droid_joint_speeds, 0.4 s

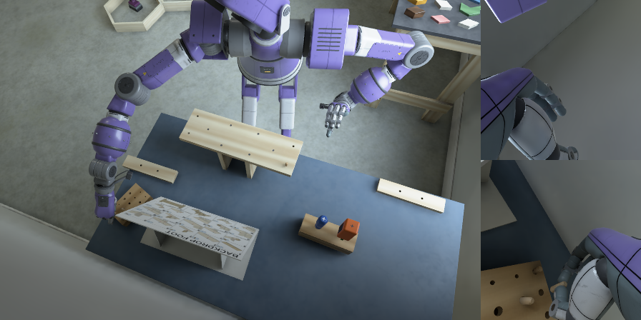R joints 93 59 -84 49 86 -32 -18, 608 -547 67, 2 -26 -97, 100 10 0, 0, tips 18 36 105, 19 54 107, 7 45 62, -10 42 56. L joints -18 77 -34 129 -128 -89 135, 282 231 234, 97 -25 -2, 2 15 -99, 45, tips 15 -17 124, 21 -76 125, 4 -77 125, -13 -76 122. Torso joints 423. Base. Camera 846 58 1194, -40 -11 -91, -11 99 -8

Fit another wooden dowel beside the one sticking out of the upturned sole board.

[0.06, 0.06, 0.01, 0.10, -0.07, -0.08, 0.06, 1.00, 0.000, 0.000, 0.000, 0.000, 0.000, 0.000, 0.000, 0.000, 0.000, 0.000, 0.000, 0.000, 0.00, 0.00, 0.00, 0.00, 0.00, 0.00, 0.00, 0.53, 0.000, 0.000, 0.000, 0.000, 0.000, 0.000, 0.000, 0.000, 0.000, 0.000, 0.000, 0.000, 0.000, 0.000, 0.000, 0.000]
